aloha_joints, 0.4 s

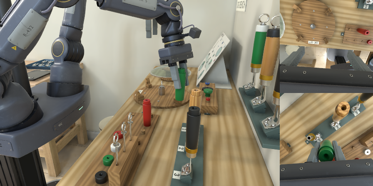R joints -30 55 5 62 -37 72 77, 584 24 193, 23 -15 -96, -53 -85 1, 30. L joints -11 9 -11 86 -18 85 2, 428 294 321, 0 0 -100, 0 -100 0, 110. Torso joints 506. Base. Camera 637 -640 421, -26 89 -37, 96 27 -3
[-0.193, 0.165, -0.184, 1.501, -0.321, 1.485, 0.039, 1.00, -0.522, 0.956, 0.079, 1.075, -0.649, 1.256, 1.335, 0.28, 0.506, 0.000, 0.000, 0.000]

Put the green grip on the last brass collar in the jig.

[-0.193, 0.164, -0.184, 1.501, -0.320, 1.485, 0.039, 1.00, -0.531, 1.124, 0.130, 0.660, -0.646, 1.415, 1.016, 0.00, 0.506, 0.000, 0.000, 0.000]
